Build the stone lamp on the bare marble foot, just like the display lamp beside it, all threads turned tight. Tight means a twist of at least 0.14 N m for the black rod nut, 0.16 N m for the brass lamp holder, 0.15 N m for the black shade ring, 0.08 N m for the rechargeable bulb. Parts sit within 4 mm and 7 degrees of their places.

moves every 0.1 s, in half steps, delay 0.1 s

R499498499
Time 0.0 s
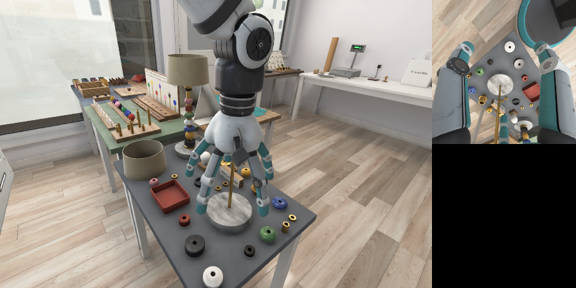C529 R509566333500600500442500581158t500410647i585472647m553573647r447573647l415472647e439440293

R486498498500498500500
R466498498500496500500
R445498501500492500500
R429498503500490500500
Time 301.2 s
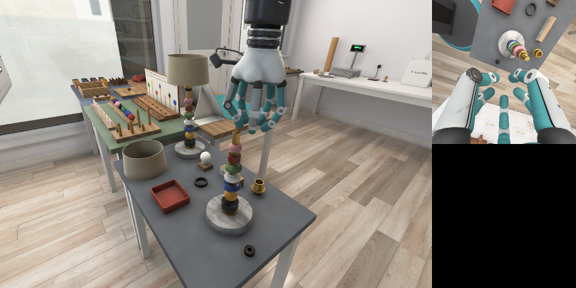C529 R521544353500600500598500519038t500473646i526492646m516522646r484522647l474492647e464407313

R514594461499456499500
R510604471500468500500
R506608479501478499500
R504612484501484499500
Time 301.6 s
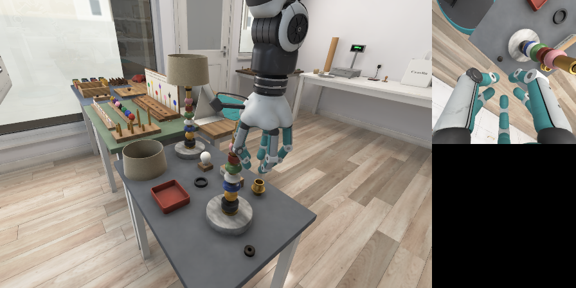C529 R524564345499600500586501550038t500473646i526492646m516522646r484522647l474492647e475417316

R504612487501486499500
R505612486499486499500
R504610484499486499500
R502602486501488499500
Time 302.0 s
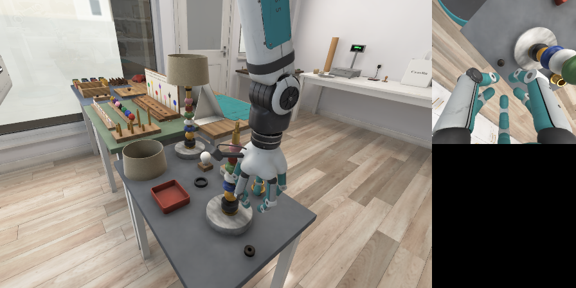C529 R526589342499600500580501560038t500473646i526492646m516522646r484522647l474492647e487434321

R502590489501488499500
R503568491501492499500
R500544494501494499500
R500518497
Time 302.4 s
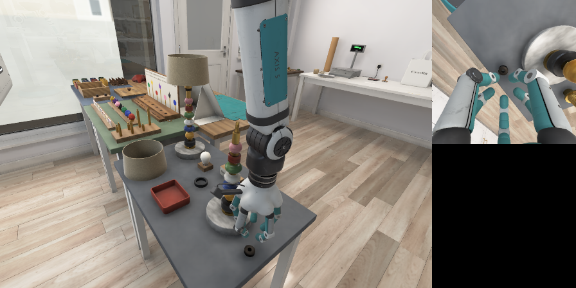C529 R526609340500600500574500567038t500473646i526492646m516522646r484522647l474492647e495451323

R500504497
hold
hold
R500520497
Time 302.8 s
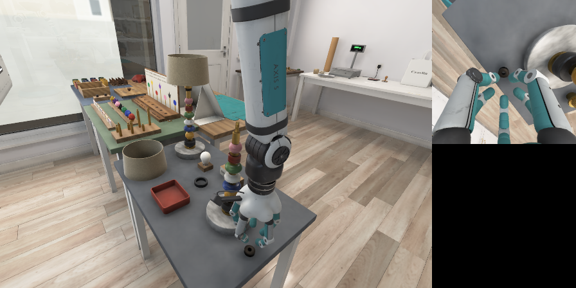C529 R527612340500600500573500568038t500473646i526492646m516522646r484522647l474492647e495453323

R498542496
R498556496
R500558497
R500548497
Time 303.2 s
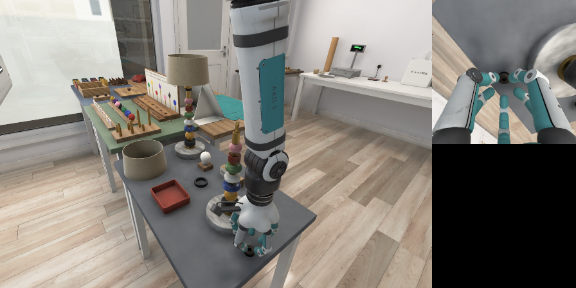C529 R527621339500600500573500568038t500473646i526492646m516522646r484522647l474492647e497461324

R499530499
R499522499500500500500
R499518499
R499510499
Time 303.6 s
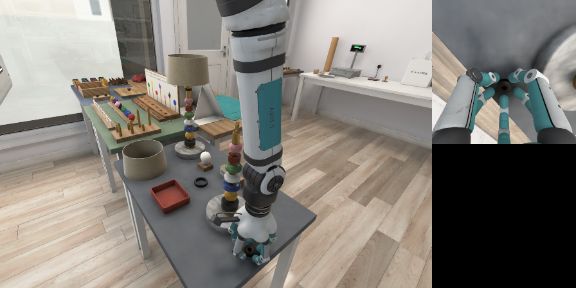C529 R527629339500600500573500568038t500473646i526492646m516522646r485521646l474492647e498470324

hold
hold
Rt500503500i497501500m499498500r502498500l503501500
Rt500504500i496501500m498496500r503496500l504502500
Rt500504500l504502500
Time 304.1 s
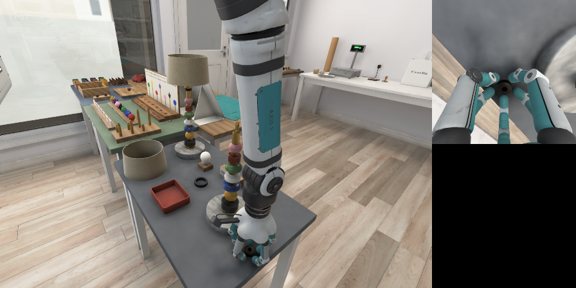C529 R527629339500600500573500568037t500473646i525492646m516522646r485521646l475491646e498470324

Rt500504500i496501500m497496500r503496500l504502500
R497502497t500504500i496501500m497497500r503496500l504502500
Rt500504500i496502500m497497500r503496500l504501500
Rt500499500i496502500m500501500r501500500l505501500
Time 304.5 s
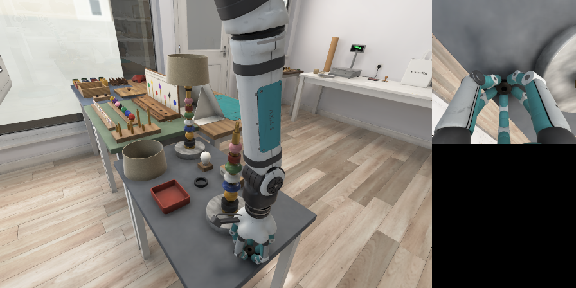C529 R527629339500600500573500568026t500479647i520493647m513518647r488516647l480494647e498470324

Rt500502499i497501498m498497498r502497498l503501498
Rt500506497i493502496m495493496r505493496l507502496
Rt500509496i489503494m492489494r508489494l511503494
Ri488504494r507490494l512504494
Rl511504494
Ri489504494
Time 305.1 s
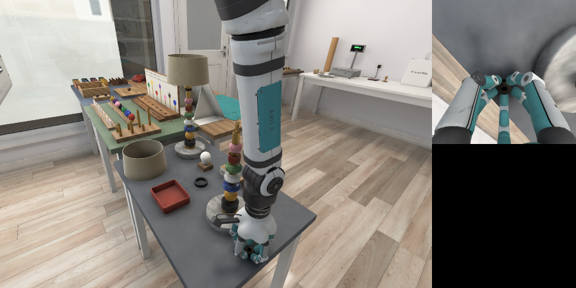C529 R527629339500600500573500568024t500480646i519494646m512517646r489515646l482494646e498470324

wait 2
R497488497
R499472499
R500448500
R497428500
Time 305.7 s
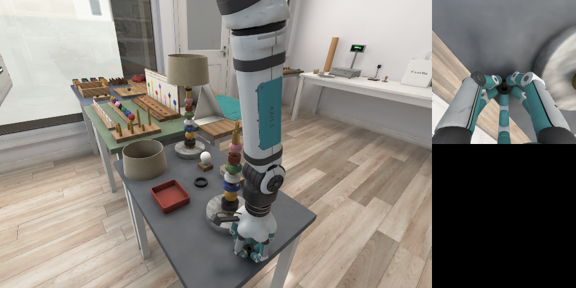C529 R527627339500600500573500568024t500480646i519494646m512517646r489515646l482494646e498467324

R496408504
R495392509500498500500
R493384510500496500500
R493382510
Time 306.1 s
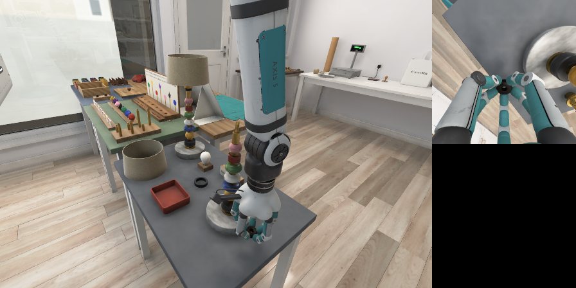C529 R526608340500600500573499568024t500480646i519494646m512517646r489515646l482494646e494450323

R493382510499496501500
R493382510t500508496l510505494
R493384510500496500500
R492384512501492501500
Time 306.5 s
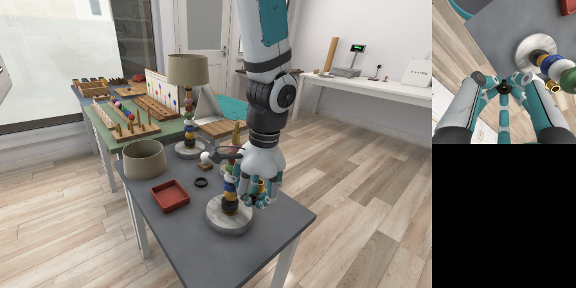C529 R525579343501600500571500570024t500480646i519494646m512517646r489515646l482494646e481424318

R492386514500482503500
R492388517499470501500
R489402520500452500500
R490418523500436500500
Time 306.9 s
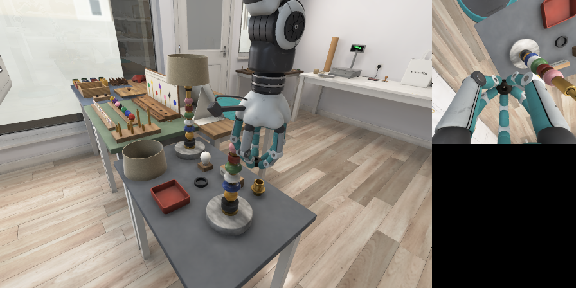C529 R523557346500600500561500579024t500480646i519494646m512517646r489515646l482494646e471413314

R490438526499424501500
R490456526499414501500
R490474526500410500500
R490484523501408501500m493489493r506490494l509504495
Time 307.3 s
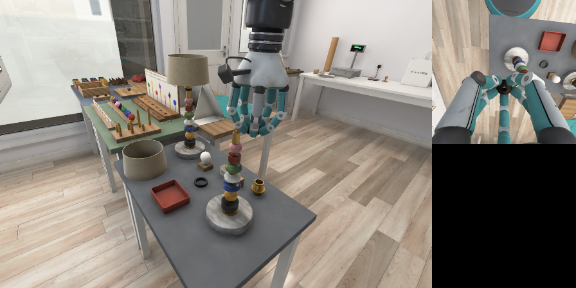C529 R520542353500600499501501600024t500480646i519494646m512517646r489515646l482494646e462406313

R491488522501408501500
R490488523500408500500
R490488523500408500500
R491488524500410500500
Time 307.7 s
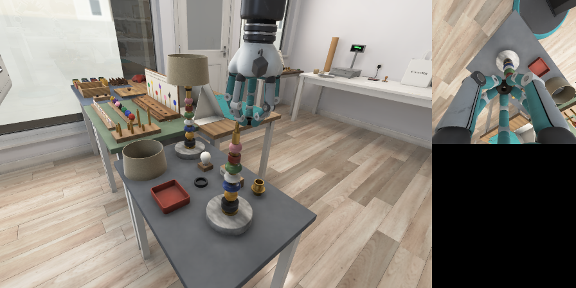C529 R519540358500600500444500583024t500480646i519494646m512516646r489515646l481494646e461406314

R491488524503410500500
R491488522503408500500
R489488520500408500500
R490488523500410500500
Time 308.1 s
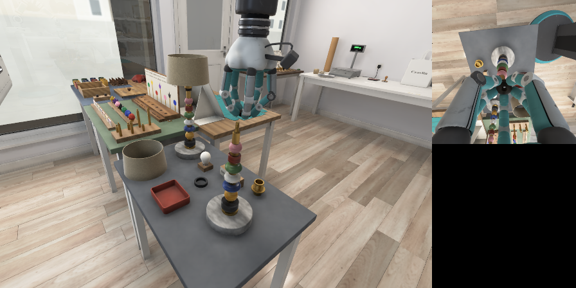C529 R516538364500600500402500519024t500480646i519494646m512516646r489515646l481494646e459406316

R491488522500416500500
R492490517500424500500
R493492513500442500500
R496494507501462501500
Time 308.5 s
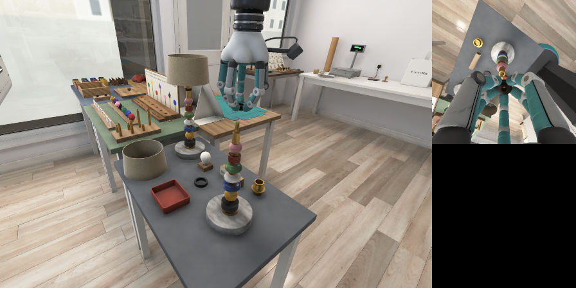C529 R515536369500600500406500465024t500480646i519494646m512516646r489515646l481494646e458406317

R499496501503482500500
hold
R500496497500500500500
hold
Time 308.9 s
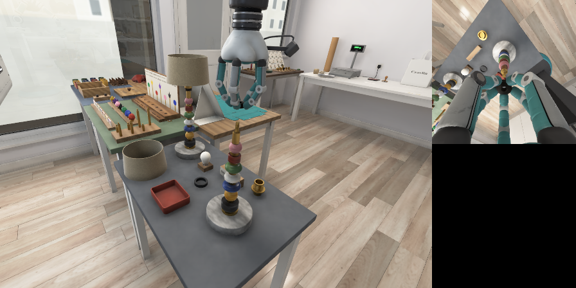C529 R514536370500600500414500449024t500480646i519494646m512516646r489515646l481494646e458406318

hold
R497522497
R497544497
R497546497
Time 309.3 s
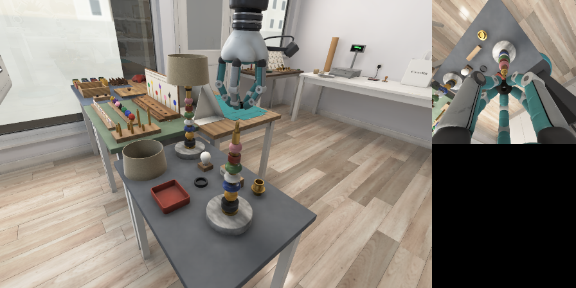C529 R514539370500600500414500449024t500480646i519494646m512516646r489515646l481494646e460408320

R500534497
R498526496
R498518496
hold
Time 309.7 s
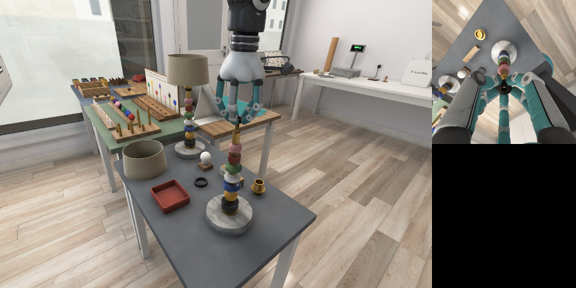C529 R514546370500600500414500449024t500480646i519494646m512516646r489515646l481494646e462411322

R498502496
hold
hold
R500506497
R500514497
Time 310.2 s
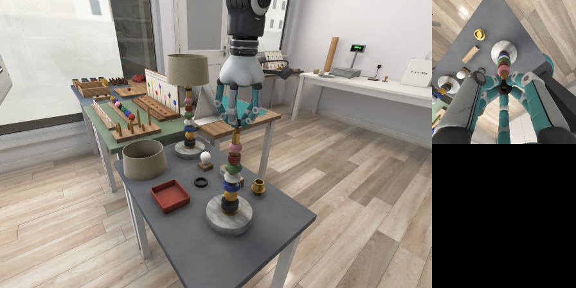C529 R514547370500600500414500449023t500480646i519494646m512516646r489515646l481494646e462411322

R500516497
R499512499500506500500
R497506497500544500500
R498502496500584500500i490503495m494490494
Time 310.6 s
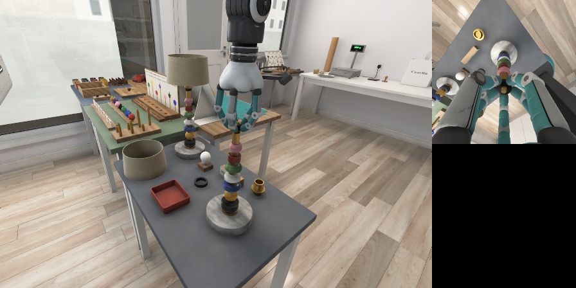C529 R514551370500600500413500451023t500480646i519494646m512516646r489515646l482494646e464412323

R498502496500602500500t500509495i490504495l508505496
R498502496500606500500
R497502497500608500500
R497502497500608500500
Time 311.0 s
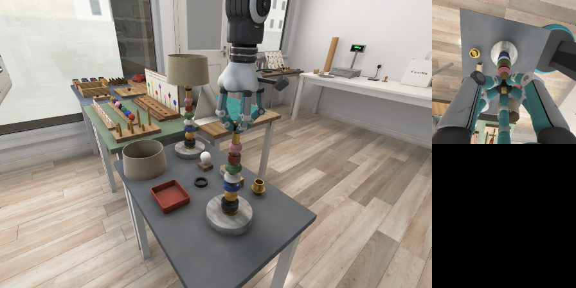C529 R514551371500600500402500518023t500479646i519493646m512516646r489515646l481494646e464412323

R498502496500606500500
R496502496500606500500
R496500496501608501500
R496502496501608501500
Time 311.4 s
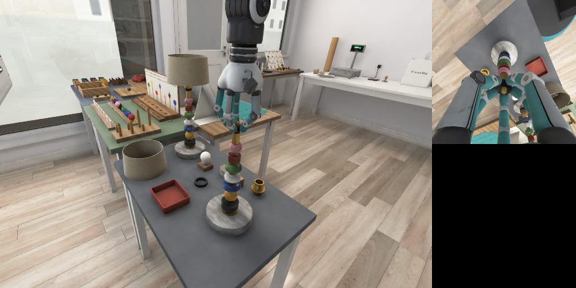C529 R514551371501600500453500588023t500479646i519493646m512516646r489515646l481494646e463412323

R496502496499608501500t500509496m493491495l509504495
R496500496499606501500
R497502497500606500500
R497502497500608500500
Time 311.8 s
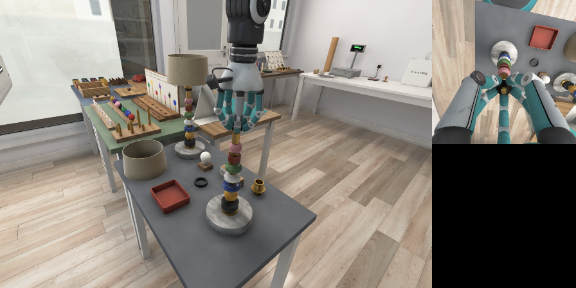C529 R514551370500600500530500595024t500480646i519494646m512517646r489515646l481494646e464412324

R497500497501608501500
R497502497501606501500
R497502497500606500500
R497500497500608500500
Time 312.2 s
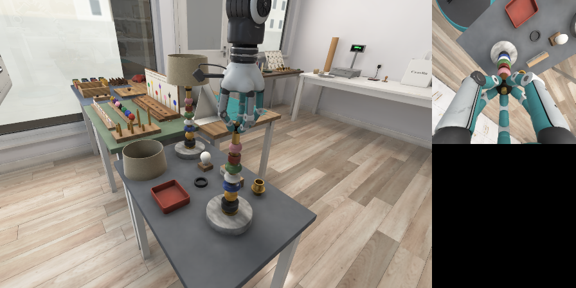C529 R514551370500600500589500545024t500480646i519494646m512517646r489516646l481494646e464413324

R497502497500608500500
R497502497500606500500
R497500497501606501500
R497502497501608501500
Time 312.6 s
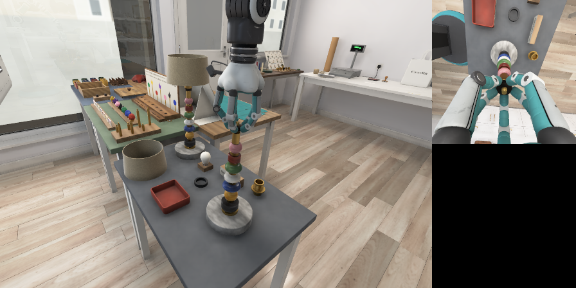C529 R514551370500600500597500477024t500480646i519494646m512517646r489516646l481494646e464413324

R497502497500608500500m494489494r506489494l509503496
R497500497500606500500
R497502497500606500500
R497502497500608500500
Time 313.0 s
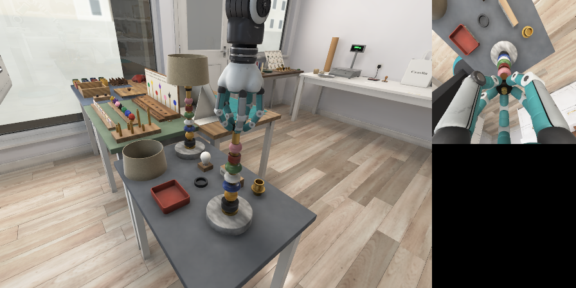C529 R514551370500600500552500414024t500480646i519494646m512517646r489516646l481494646e464412323

R497500497500608500500
R499502499500606500500
R497502497500606500500
R497500497500580500500
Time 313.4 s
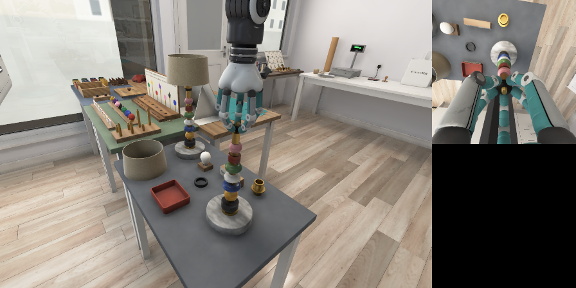C529 R514551370500600500475500403024t500480646i519494646m513516646r489515646l482494646e464413324

R498502496500536500500
hold
hold
R500498497
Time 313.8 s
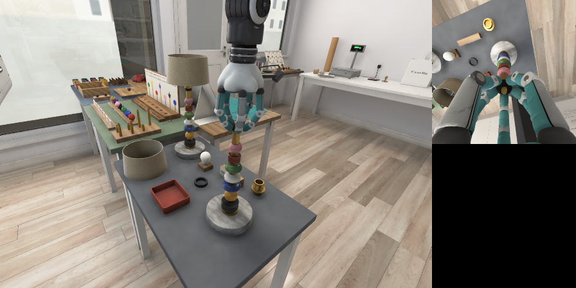C529 R514551370500600500443500418024t500480646i519493646m513516646r489515646l482494646e464413324

Ri490505495m492490493
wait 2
R498500496t500507496i492504496m494492495r505492495l507503497
R497502497500496500500t500503499i497501499m498497499r502497499l503501499
R497502497500494500500t500499500i501500500m501500500r500501500l499500500
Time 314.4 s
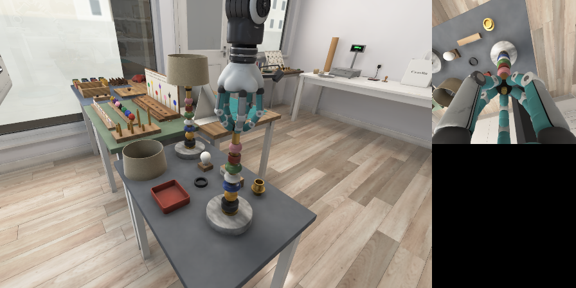C529 R514551370500600500443500418024t500480646i519494646m512516646r489515646l481494646e464413324

R498502496500494500500
R498502496501484501500t500499500m500501500r499501500l499500500
R500500497501468501500i501500500m500501500l499500500
R500498497500438500500t500498500i502499500m502502500r498502500l497500500
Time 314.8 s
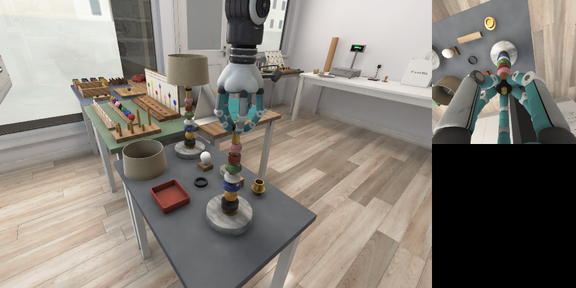C529 R514551370500600500449500414027t500478646i521493646m513518646r488516646l480493646e464413324

R500498497500410500500t500497500i502498500m502502500
R500498497500398500500t500498500m501501500r499502500
R500498497501394499500
R500498497501394499500i501500500m500501500r498502500l498499500
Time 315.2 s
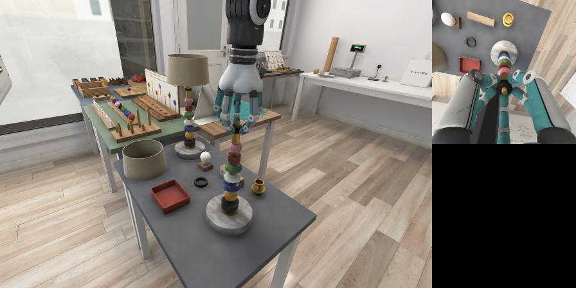C529 R514551370500600499506499400032t500475646i523492646m515520646r487518646l477493646e464413324

R498498496500394500500t500499500r498502500
R498498496499394501500m501501500
R500498497500394500500
R500498497501394501500
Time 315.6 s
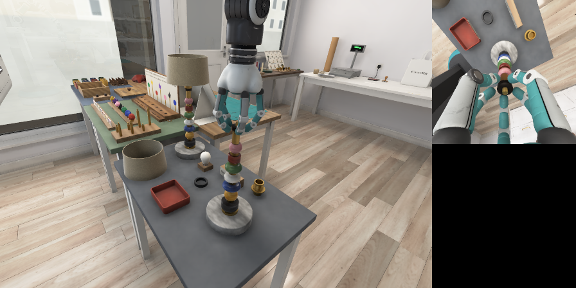C529 R514551370500600500576500435034t500475646i524492646m515520646r485520646l476492646e464413324

R500498497500396500500r500501500
R500498497500396500500
R500498497500394500500
R500498497500394500500
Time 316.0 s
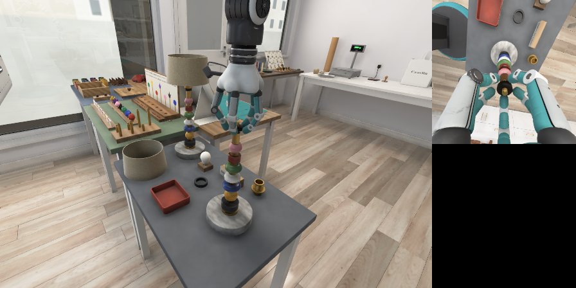C529 R514551370500600500600500509035t500474646i524492646m515521646r485521646l476492646e464413324

R500500497500394500500
R500498497500394500500
R500498497500394500500
R499498499500394500500
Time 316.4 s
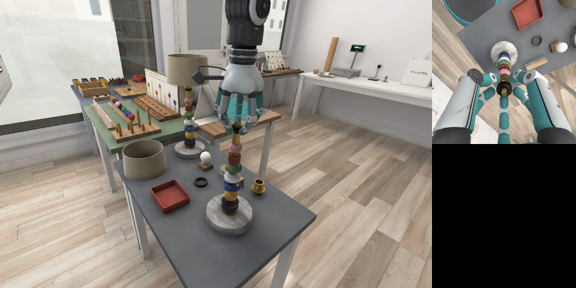C529 R514551370500600500563500578035t500474646i524492646m515521646r485521646l476492646e464413324

R499498499500396500500
R500498497500396500500
R500498497500394500500
R500498497500394500500
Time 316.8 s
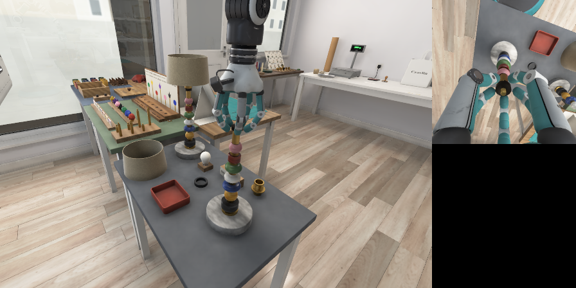C529 R514551370500600500479500598035t500474646i524492646m515521646r485521646l476492646e464413324

R500498497500394500500
R500498497500394500500
R500498497500394500500
R500498497500394500500
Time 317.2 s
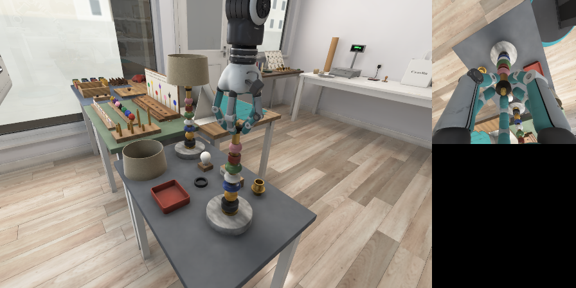C529 R514551370500600500421500561035t500474646i524492646m515521646r485521646l476492646e464413324

R497498497500396500500
R497498497500396500500
R500498497500394500500
R500498497501414501500
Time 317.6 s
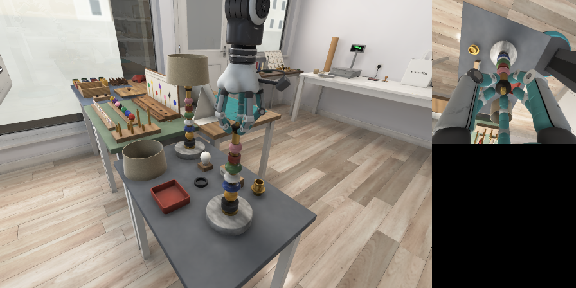C529 R514551370500600499401500486035t500474646i524492646m515521646r485521646l476492646e464413324

R500498497501456501500
hold
hold
R500498497501502499500t500501500i499500500m499500500r500499500l501500500
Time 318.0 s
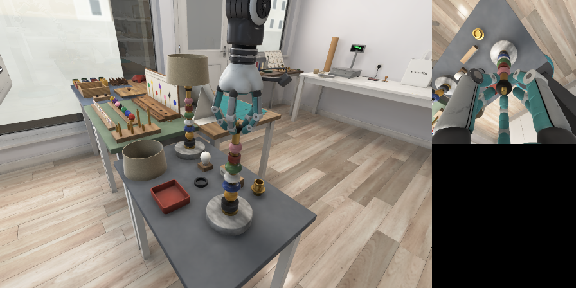C529 R514551370500600500414499449035t500474646i524492646m515521646r485521646l476492646e464413324

R500498497501506499500t500504500i496501500m497497500r502496500l504501500
R498498496500518500500t500504500
R498498496500534500500t500504500i496502500m497496500r503496500l504502500
R500498497500564500500t500504500i495502500m497496500r503496500l504502500
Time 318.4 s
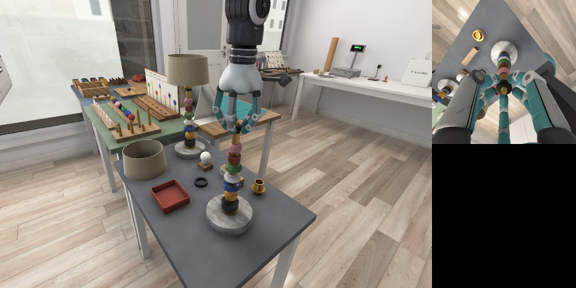C529 R514551370500600500409500458029t500478647i522493647m513518646r487518646l479493646e464413324

R499500499500592500500t500499500i499500500m497496500l502501500
R499500499500604500500m500501500r503496500l500499500
R500500497500606500500t500504499i495502498m497497498r502498499l504501498
R500500497500606500500t500509497i490504496m495494496r503495497l509502496
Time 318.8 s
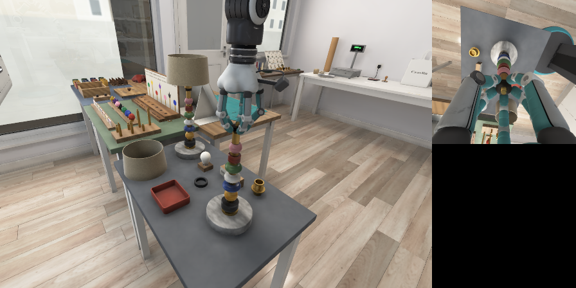C529 R514551371500600500403500524026t500477647i521493647m512517647r489516647l479494647e464413324

R500498497500606500500t500512495i487505493m493489494r505491494l513504494
R500498497500606500500m493489494r506490494
R500498497500606500500l512503494
R500498497500606500500r505490494
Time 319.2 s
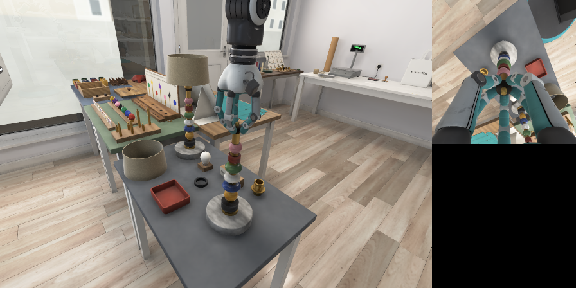C529 R514551371500600500441500581023t500479647i519494647m511516646r490516646l481495646e464413324

R500498497501606501500m494489494r505489494
R498498496503606500500
R498498496500606500500
R498498496500606500500
